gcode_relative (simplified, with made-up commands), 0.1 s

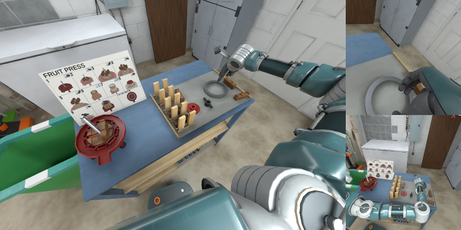R 579 -479 149, 16 14 -98, 66 -75 0, 39, tips 15 20 124, 23 73 126, 7 74 126, -10 40 66, -22 39 59. Base. Head -18 55. Camera 121 -29 588, 54 -18 -82, -32 -95 0

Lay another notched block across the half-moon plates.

G91 G1 X3.0 Y-28.1 Z-1.6 A-0.4 B0.7 C-5.9 S38.5
